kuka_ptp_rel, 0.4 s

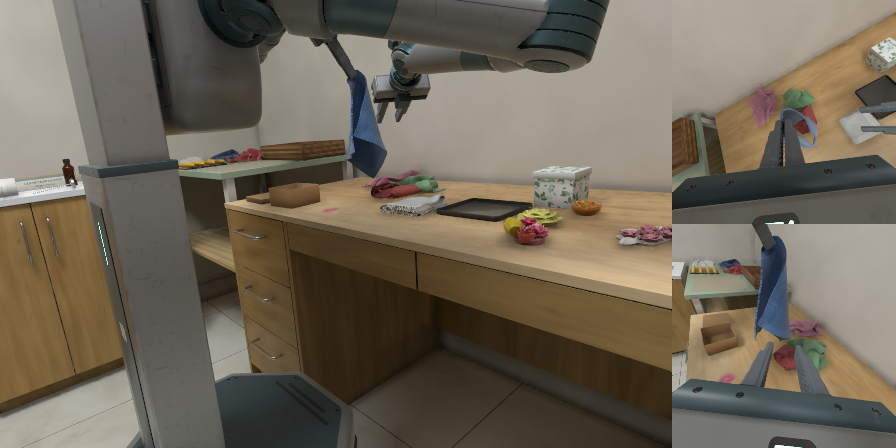R joints 64 55 -75 137 42 -39 37, 537 -50 980, 48 76 -44, 84 -54 -1, 40. L joints 99 38 -73 130 73 -101 67, 579 137 1121, 59 -5 -81, -30 -94 -16, 4. Torso joints 667. Base. Camera -282 -832 962, 60 77 -23, 77 -63 -9

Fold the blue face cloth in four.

R: PTP_REL {A1 0.04, A2 -0.34, A3 0.07, A4 0.05, A5 -0.17, A6 -0.36, A7 0.26}
L: PTP_REL {A1 0.96, A2 0.29, A3 -1.13, A4 0.11, A5 0.35, A6 1.12, A7 0.80}
L: GRIP(4.1)
